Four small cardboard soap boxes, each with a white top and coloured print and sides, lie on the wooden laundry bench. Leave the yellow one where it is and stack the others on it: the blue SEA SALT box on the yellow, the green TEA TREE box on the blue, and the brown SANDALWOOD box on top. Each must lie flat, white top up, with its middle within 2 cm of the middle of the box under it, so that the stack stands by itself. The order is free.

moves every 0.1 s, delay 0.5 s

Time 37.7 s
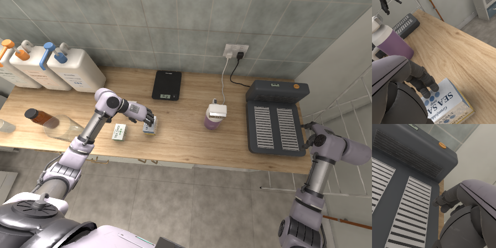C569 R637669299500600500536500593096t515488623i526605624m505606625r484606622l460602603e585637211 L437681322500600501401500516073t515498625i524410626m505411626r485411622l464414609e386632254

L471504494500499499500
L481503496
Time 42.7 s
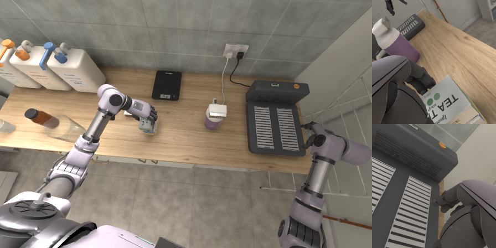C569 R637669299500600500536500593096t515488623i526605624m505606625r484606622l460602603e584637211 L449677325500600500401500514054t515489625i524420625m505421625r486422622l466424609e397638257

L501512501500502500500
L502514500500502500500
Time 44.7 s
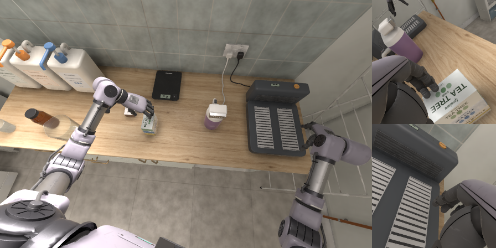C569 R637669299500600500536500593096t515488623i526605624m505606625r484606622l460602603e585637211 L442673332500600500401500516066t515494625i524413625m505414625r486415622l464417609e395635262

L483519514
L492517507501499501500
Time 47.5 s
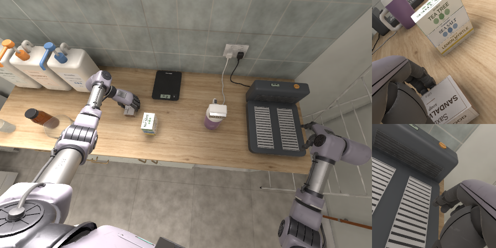C569 R637669299500600500536500593096t515488623i526605624m505606625r484606622l460602603e585637211 L418699353500600500401500514056t515490625i524419625m505420626r486419622l465420610e408625286

L500482500t500486498i499508499m500505499l500502500
L502469498
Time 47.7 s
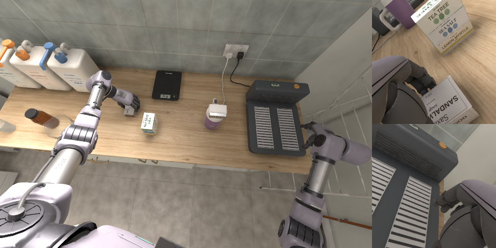C569 R637669299500600500536500593096t515488623i526605624m505606625r484606622l460602603e585637211 L418699353500600500401500514057t515491625i524419625m505420626r486421622l465422609e408625286

L506459494r500502500
L514454487r500501500
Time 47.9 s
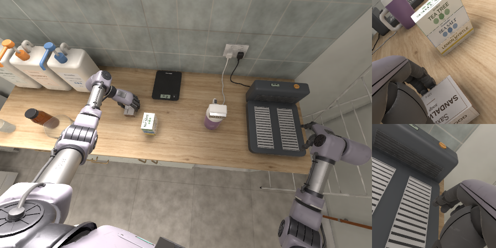C569 R637669299500600500536500593096t515488623i526605624m505606625r484606622l460602603e585637211 L417699353500600500401500514055t515490625i524420625m505420625r486422622l466424609e408625286

L522454480
L531460474
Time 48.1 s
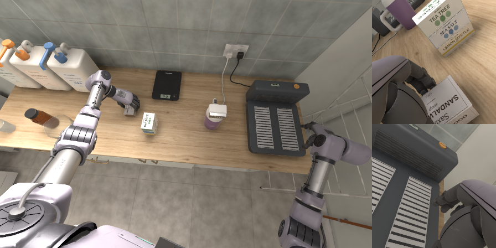C569 R637669299500600500536500593096t515488623i526605624m505606625r484606622l460602603e585637211 L418697353500600500401500514054t515489625i523420626m505420625r486422621l466424609e407626285

L536468469
L540475466
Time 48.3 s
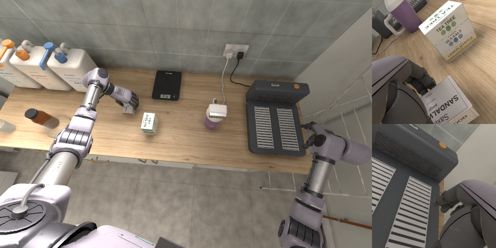C569 R637669299500600500536500593096t515488623i526605624m505606625r484606622l460602603e585637211 L418689353499600500401499514054t515489624i523421625m505421625r486422621l466425609e404626282

L541481465499501499500
L540488467
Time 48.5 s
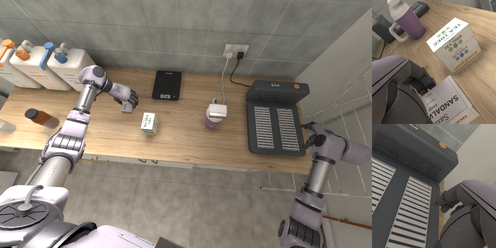C569 R637669299500600500536500593096t515488623i526605624m505606625r484606622l460602603e585637211 L422680349499600500401499514054t515489624i523421625m505421625r486422621l466425609e398627278

L535495471
L524505480
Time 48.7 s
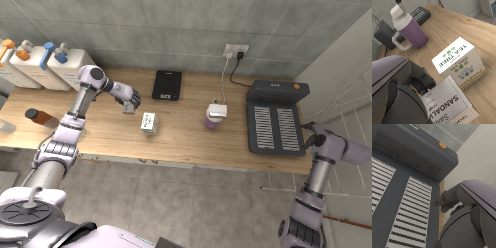C569 R637669299500600500536500593096t515488623i526605624m505606625r484606622l460602603e585637211 L428672344499600501401499514054t515489624i523421625m505421625r486422621l466425609e393627273

L513511490
L505509496
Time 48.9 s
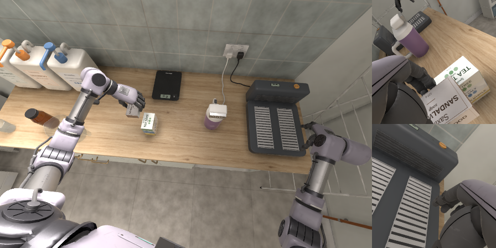C569 R637669299500600500536500593096t515488623i526605624m505606625r484606622l460602603e585637211 L436667337499600501401499514054t515489624i523421625m505421625r486422621l466425609e390628268

hold
hold
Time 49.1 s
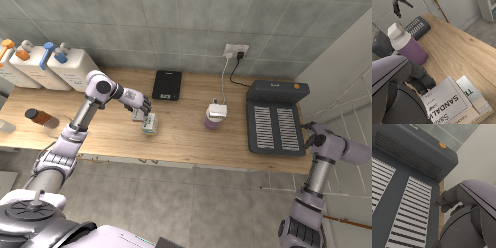C569 R637669299500600500536500593096t515488623i526605624m505606625r484606622l460602603e585637211 L445665330500600500401499514054t515489624i523421625m505421625r486422621l466425609e391630264

hold
L502507501
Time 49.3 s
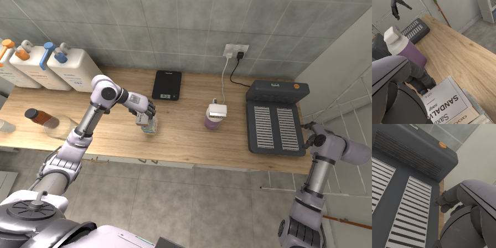C569 R637669299500600500536500593096t515488623i526605624m505606625r484606622l460602603e585637211 L449666326500600500401500514053t515489624i523421625m505421625r486422621l466425609e393634261

L504514501500499500500
L504514501
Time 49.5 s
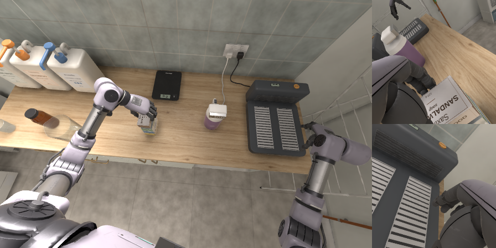C569 R637669299500600500536500593096t515488623i526605624m505606625r484606622l460602603e585637211 L450668325500600500401500514054t515489624i523421625m505421625r486422621l466425609e395636260

L501508501
L500503501
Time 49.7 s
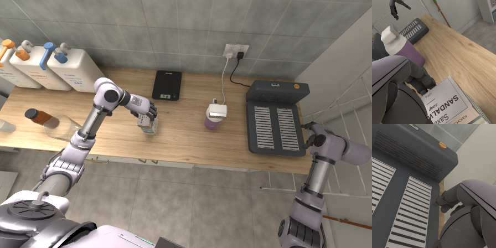C569 R637669299500600500536500593096t515488623i526605624m505606625r484606622l460602603e585637211 L450668325500600500401500514054t515489624i523421625m505421625r486422621l466425609e395636260

L500501500
hold
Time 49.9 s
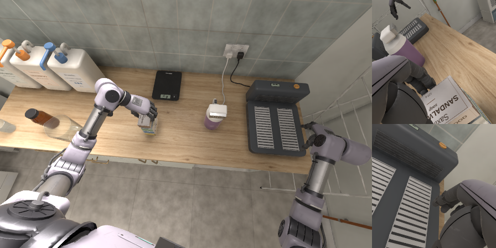C569 R637669299500600500536500593096t515488623i526605624m505606625r484606622l460602603e585637211 L450670326500600500401500514054t515489624i523421625m505421625r486422621l466425609e396636260

hold
Lt500493500i500503500m500502500l499500500
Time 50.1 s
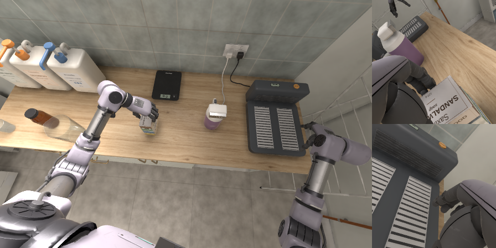C569 R637669299500600500536500593096t515488623i526605624m505606625r484606622l460602603e584637211 L451673326500600500401500513054t515489624i523421625m505421625r486422621l466425609e399638259

L500499500t501500500i500501500m500501500r500501500
L500497500t500501500i500499500m500499500r500499500
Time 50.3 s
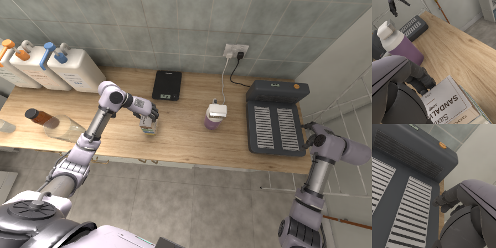C569 R637669299500600500536500593096t515488623i526605624m505606625r484606622l460602603e585637211 L451673326500600500401500513054t515489624i523421625m505421625r486422621l466425609e399638259

L500494500l500499500
L499486500t499500500i500499500m500498500r500498500l500498500
L496479500t500501500i500499500m500498500r500498500
L479476503t500505500i500495500m500495500r499494500l499495500
L461477505t500507500i501491500m500491500r499490500l498489500
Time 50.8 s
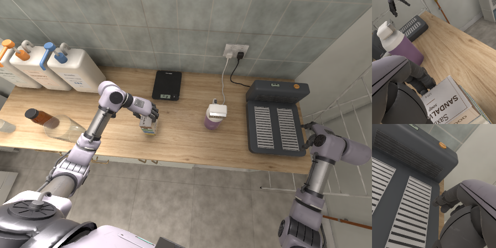C569 R637669299500600500536500593096t515488623i526605624m505606625r484606622l460602603e585637211 L451673326500600500401500513055t515490624i523420625m505421625r486422621l466425609e399638259

L449479507t500509500i501489500m500489500r499488500l497486499
L449483507t500509500i501489500m500488500r499488500l497487497
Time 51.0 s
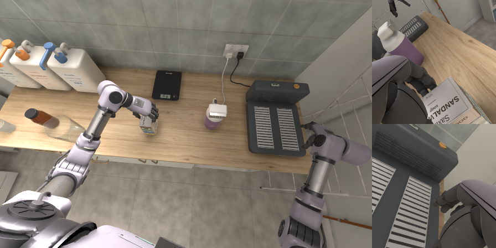C569 R637669299500600500536500593096t515488623i526605624m505606625r484606622l460602603e585637211 L451672326500600500401500513057t515492624i524419625m505420625r486421621l466425609e398638259

L453486506i501492500m500491500r499491500l498492497
L461489505l499495498
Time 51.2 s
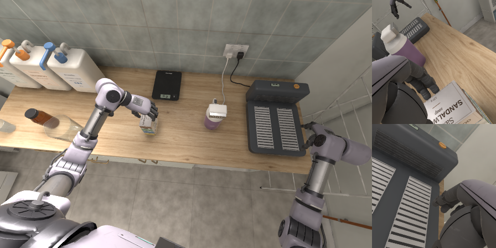C569 R637669299500600500536500593096t515488623i526605624m505606625r484606622l460602603e585637211 L450668326500600500401500513058t514492624i524419625m505419625r486420621l466423609e396636260

L472492504
L481494503
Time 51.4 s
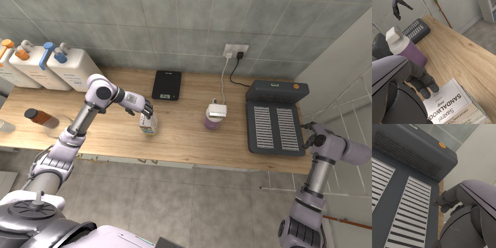C569 R637669299500600500536500593096t515488623i526605624m505606625r484606622l460602603e585637211 L443663327500600500401500513065t515495624i524415625m505415625r486415622l465418610e385628262

L490498501
hold
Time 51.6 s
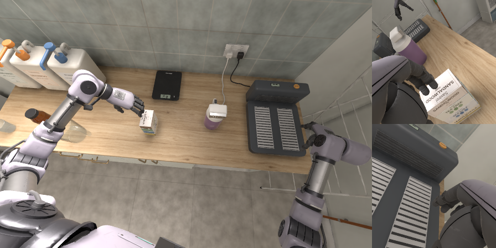C569 R637669299500600500536500593096t515488623i526605624m505606625r484606622l460602603e585637211 L432659328500600500401500514079t514501624i525407625m505407625r485407622l463409608e373615263

hold
hold
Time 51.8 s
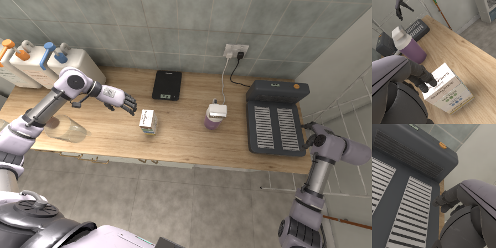C569 R637669299500600500536500593096t515488623i526605624m505606625r484606622l460602603e585637211 L424657329500600500401500514086t514504624i525403625m505403625r485403622l462406607e366604263

hold
hold
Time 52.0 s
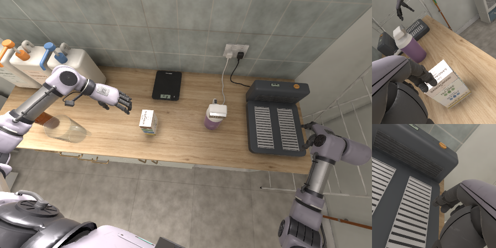C569 R637669299500600500536500593096t515488623i526605624m505606625r484606622l460602603e585637211 L419655330500600500401500514087t514504624i525403625m505402625r485402622l462404606e364598263

hold
hold
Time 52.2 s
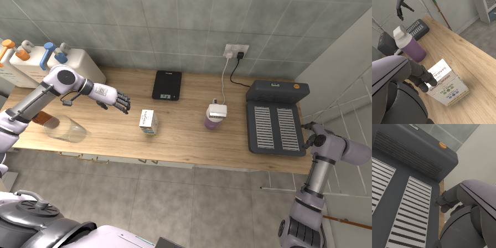C569 R637669299500600500536500593096t515488623i526605624m505606625r484606622l460602603e585637211 L418655330500600500401500514087t514504624i525403625m505402625r485402622l462404606e363597263

hold
hold
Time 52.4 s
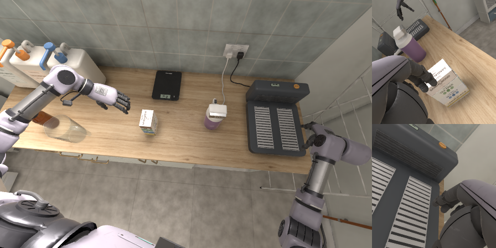C569 R637669299500600500536500593096t515488623i526605624m505606625r484606622l460602603e585637211 L418655330500600500401500514087t514504624i525403625m505402625r485402622l462404606e363597263

hold
hold
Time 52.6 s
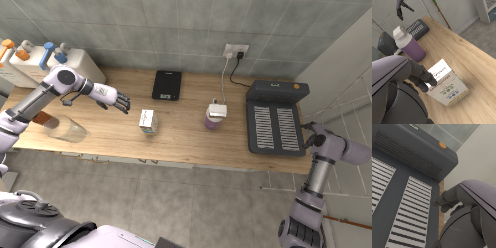C569 R637669299500600500536500593096t515488623i526605624m505606625r484606622l460602603e585637211 L418655330500600500401500514087t514504624i525403625m505402625r485402622l462404606e363597263

hold
hold
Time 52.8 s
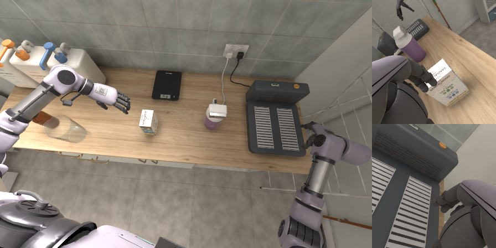C569 R637669299500600500536500593096t515488623i526605624m505606625r484606622l460602603e585637211 L418655330500600500401500514087t514504624i525403625m505402625r485402622l462404606e363597263

done
